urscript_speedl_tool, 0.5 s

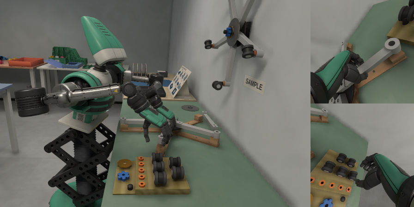R 25 383 733, 1 100 0, 100 -1 -7, 44, tips 15 17 124, 21 76 126, 4 76 125, -13 77 122, -27 79 109. L 87 501 1081, 1 100 5, -96 -1 28, 25, tips 15 -27 125, 21 -67 126, 4 -67 126, -13 -67 121, -29 -63 109. Base. Camera 590, 2 31 95, 100 -6 0

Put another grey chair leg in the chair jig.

speedl(in_tool([0.000, 0.000, 0.000, 0.00, 0.00, 0.00]), a=5) # right
rq_move(137) # right
set_thumb([0.000, 0.000, 0.000]) # right
set_index([0.000, 0.000, 0.000]) # right
set_middle([0.000, 0.000, 0.000]) # right
set_ring([0.000, 0.000, 0.000]) # right
set_little([0.000, 0.000, 0.000]) # right
speedl(in_tool([0.003, -0.001, 0.034, 0.00, 0.00, 0.00]), a=5) # left
rq_move(229) # left
set_thumb([-0.002, 0.000, -0.002]) # left
set_index([0.000, 0.000, 0.000]) # left
set_middle([0.000, 0.000, 0.000]) # left
set_ring([0.000, 0.000, 0.000]) # left
set_little([0.002, 0.000, 0.000]) # left
set_base([0.000, 0.000, 0.000])
